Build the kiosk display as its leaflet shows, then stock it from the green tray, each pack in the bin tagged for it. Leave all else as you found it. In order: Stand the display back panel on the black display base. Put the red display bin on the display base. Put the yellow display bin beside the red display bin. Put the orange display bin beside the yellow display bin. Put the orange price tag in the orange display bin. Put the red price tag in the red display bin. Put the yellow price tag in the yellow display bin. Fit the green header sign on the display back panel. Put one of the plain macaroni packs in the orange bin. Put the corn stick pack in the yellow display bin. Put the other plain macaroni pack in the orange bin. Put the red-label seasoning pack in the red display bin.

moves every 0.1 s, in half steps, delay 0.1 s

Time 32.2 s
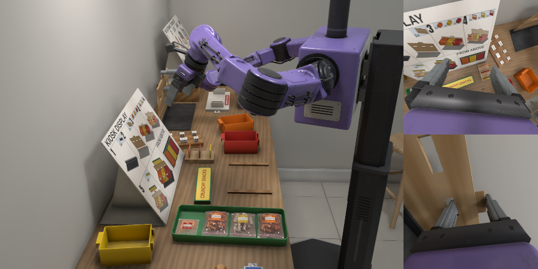C526 R448639675400499506501400498064e581611686 L475614551457587525550500587094e529577460

hold
R502508502
R502516502498500500500
R501522504
R504522503496500501500
R504520501497500504500
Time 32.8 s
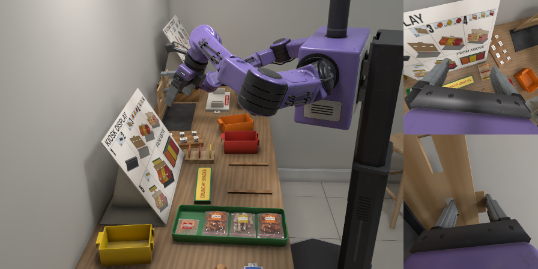C526 R448641675400499506501400499064e581612685 L475614551457587525550500587094e529577460

R506516499
hold
hold
R502502500
R502502500
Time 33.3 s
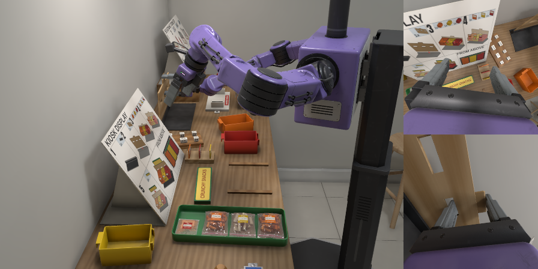C526 R449644676400497506503400499064e581614684 L475614551457587525550500587094e529577460

hold
hold
R502502500500498500510
hold
hold
hold
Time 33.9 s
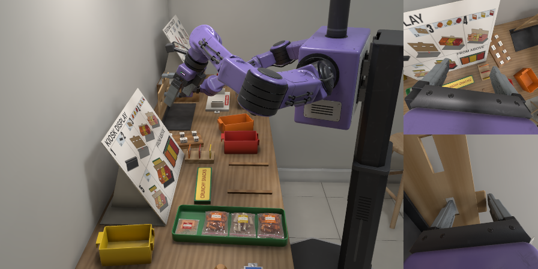C526 R449644676400497506503400499074e581614685 L475614551456587525550500587094e529577460

hold
hold
R525498498
R550496494498502500460
R581490487496502497460
R599484478490506496460
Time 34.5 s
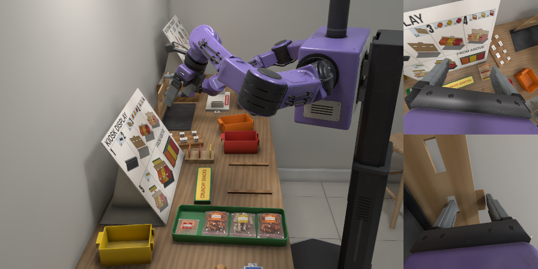C526 R453644675400497506503400500053e583614686 L474614551457587525550500586094e529577460

R596478457481510491500e568478544
R583478439472516485500
R570478422462520482500
R561482415459522477500
R559486410457522477500
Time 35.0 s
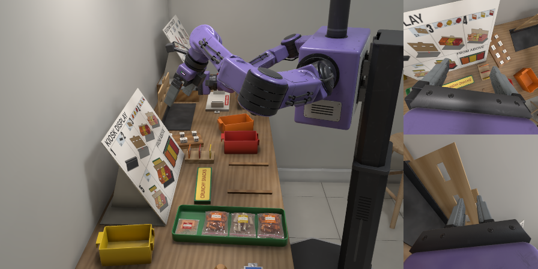C526 R469640666401506514496401515029e594610694 L475614551457587525550500587094e529577460

R559490410458524475500
R559494410457524477500
R560498408458524475500
R558504408457524477500e464496484
R558506408457524477500e457500477
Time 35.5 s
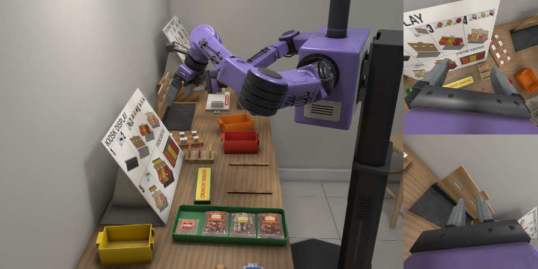C526 R480638650406525524486410542029e591605693 L475614551456587525550500587094e529577460

R560508407457524477500
R560510407457524477500
R560510405457524477500
R560510407457524477500
R560510405457524477500
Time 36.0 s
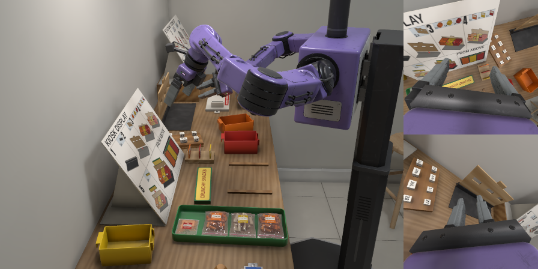C526 R491640632415546527483428567029e583605689 L475614551456587525550500587094e529577460

R560510405457524477500
R560510405457524477500e449512453
R560512405457522477500
R560516405457522477500
R560518405457522477500
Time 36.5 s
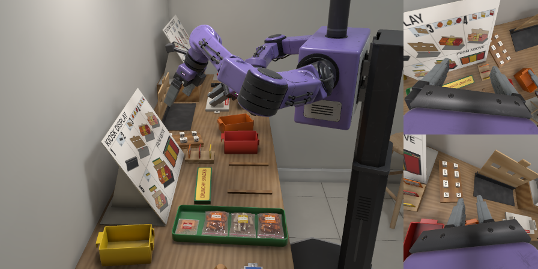C526 R503642614428565524486452587029e574606681 L475614551457587525550500587094e529577460

R561524403459524477500
R561528403459524477500
R561530403459524477500
R561536403457522477500
R558544406459522479500e493572446
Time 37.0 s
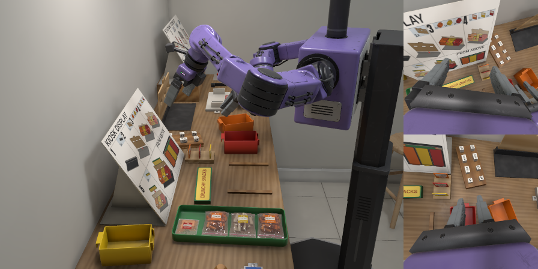C526 R514646596441580514495479598029e566612671 L475614551456587525550500587094e529577460

R555554414461520479500
R541562436472516485500
R525560460481510491500
R511546482
hold
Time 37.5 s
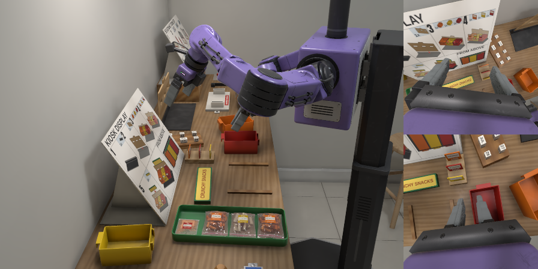C526 R522657583451587503505499600029e566624662 L475614551457587525550500587094e529577460

hold
hold
hold
hold
R498516500502498500500
R496534499
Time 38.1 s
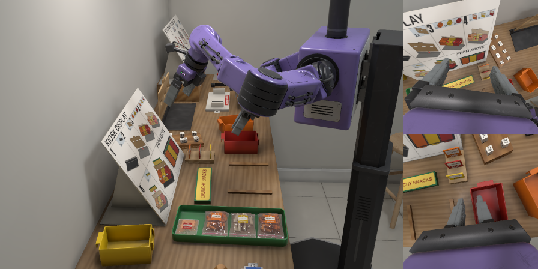C526 R523659582452587502505501600029e568627662 L475614551456587525550500587094e529577460

R494554501
R496566499
R498572502
R500572500
R502564500
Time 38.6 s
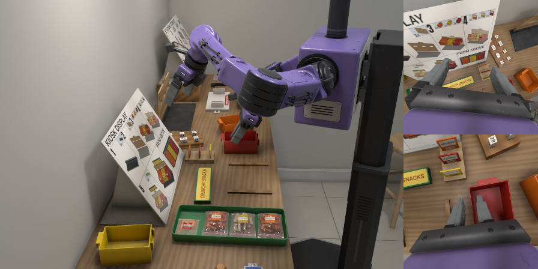C526 R522669582452587502504500600029e570631661 L475614551457587525550500587094e529577460

R502552500
R500534500
hold
hold
hold
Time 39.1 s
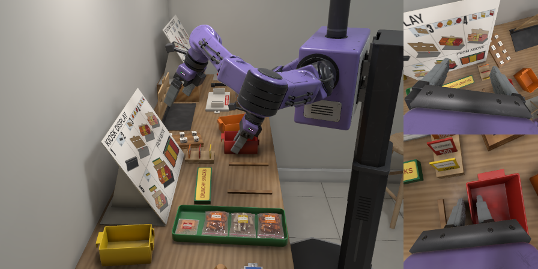C526 R522678582452587502504500600029e574636661 L475614551456587525550500587094e529577460

hold
R502500500500500500471
hold
hold
hold
hold
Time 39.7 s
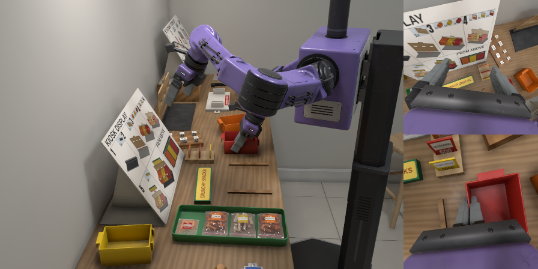C526 R522678582451587502504500600007e574636661 L475614551456587525550500587094e529577460

hold
hold
hold
R498500500
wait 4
R500486502
R500468502e494490501
R500440500
R502418500
R502398500
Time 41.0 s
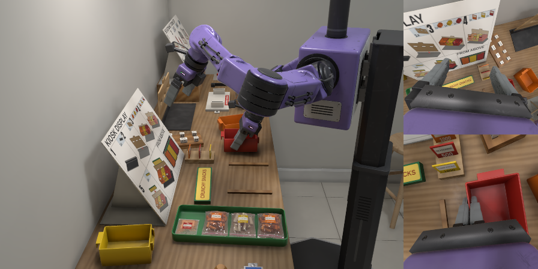C526 R522674583451587502504500600007e573635661 L475614551456587525550500587094e529577460

R500388500
R500396500
R500414500
R500442498
hold
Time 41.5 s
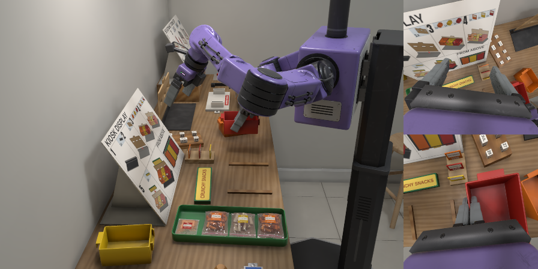C526 R522655583451587502504500600007e566624662 L475614551456587525550500587094e529577460

R500486500
hold
hold
hold
B500500501
B500500509
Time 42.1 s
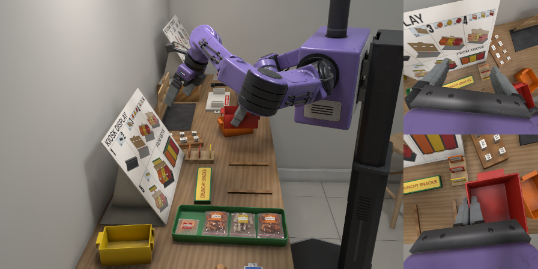C526 R522652582451587502504500600007e565622661 L475614551457587525550500587094e529577460

B500500525
L500500498 B500500544
R501500496 L501500494 B500500559
B500500569
B500500572
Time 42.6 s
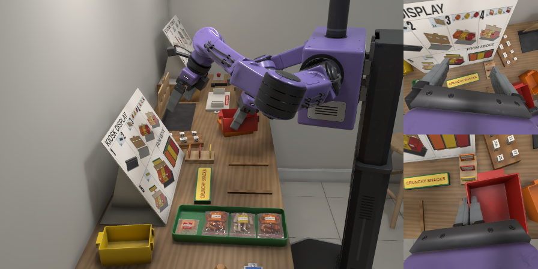C526 R520652573452587497494500600007e555622656 L477614537454587520541500591094e540577452

B500500570
B500500561
B500500548
B500500530
hold
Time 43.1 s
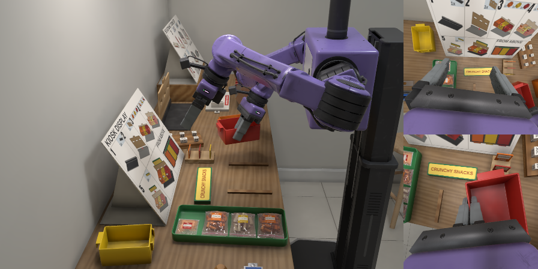C526 R521652552453587487472500596007e537622641 L487614507451586510520500598094e568578439

R499498504 L497500506
hold
hold
hold
hold
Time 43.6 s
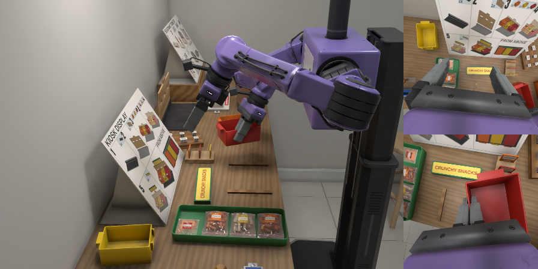C526 R522652551454587486470500595007e535622639 L488614505451587509518500598094e570577438

R492494523500502500500
R481490552500504500500
R469482588500506500500
R460478617500508500500
R454474634500510500500
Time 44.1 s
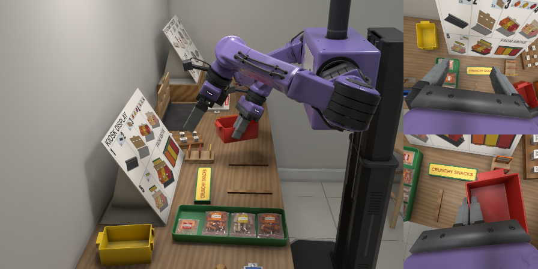C526 R520650556453587486471500596007e536621645 L488614505451587509518500598094e570577438

R450474644500512500500
R449478648502512500500e567492623
R449482650502512500500
R449488650502512500500
R449492650502512500500
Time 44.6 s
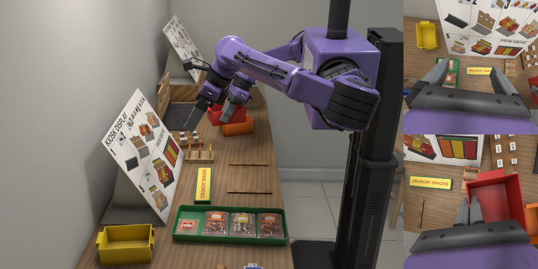C526 R510646582453587489478500597007e546620669 L488614505451587509518500598094e570577438

R449496650502512500500
R447500649502512500500e594482582
R447502649500512500500e595482572
R449504650500512500500e591470566
R449502650500512500500e585454561
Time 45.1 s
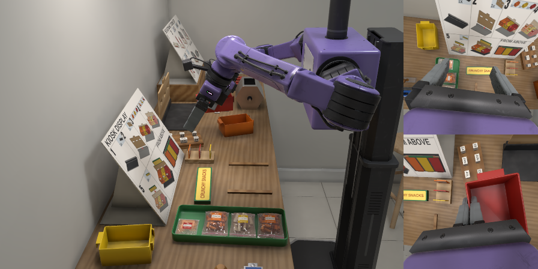C526 R500645610452588493485500599007e564617686 L488614505451586509518500598094e570577438

R449502652502512500500e574440553
R449502650502512500500e568442544
R449504650502512502500
R449508650500512502500
R449512650500512502500
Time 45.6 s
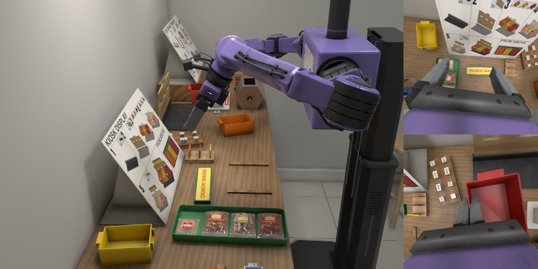C526 R490646638452588497493500600007e578608696 L488614505451587509518500598094e570577438

R449518650500512500500
R449522648500512500500
R449526648500512500500
R450530644502512500500
R448542633502510500500
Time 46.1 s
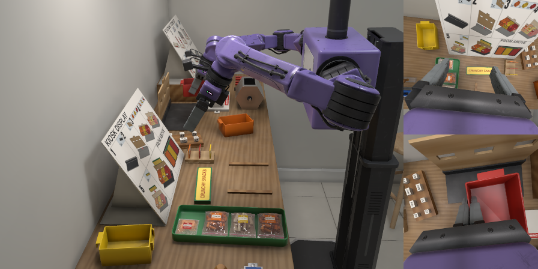C526 R480650666452588500500500600007e584604699 L488614505451587509518500598094e570577438

R448552617502510500500
R454560582
R462558548
R475542518
hold
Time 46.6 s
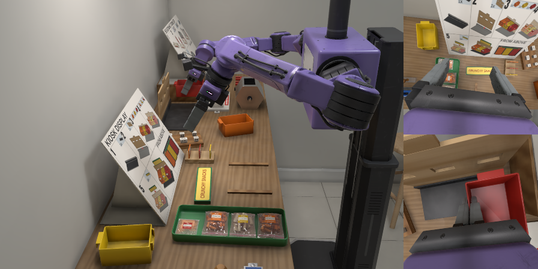C526 R471659686452588502506500600007e580607697 L488614505451587509518500598094e570577438

R496510499
hold
hold
hold
R488500502
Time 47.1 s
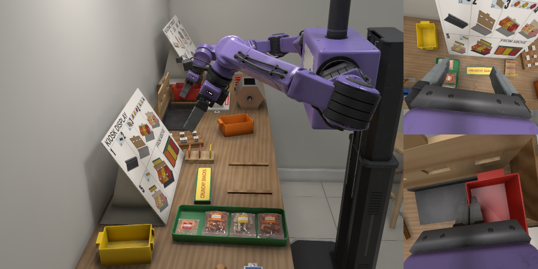C526 R469662687452588503506500600007e579608696 L488614505451587509518500598094e570577438

R477500502
R471500503
R471500503
R479498503500500502500
hold
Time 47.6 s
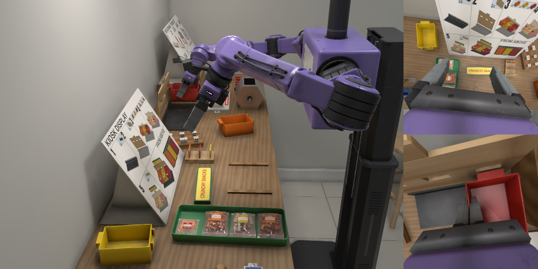C526 R465662688452588503506500600007e576609695 L488614505451587509518500598094e570577438

R492498501
R490498500
R486500502
R484500501
hold
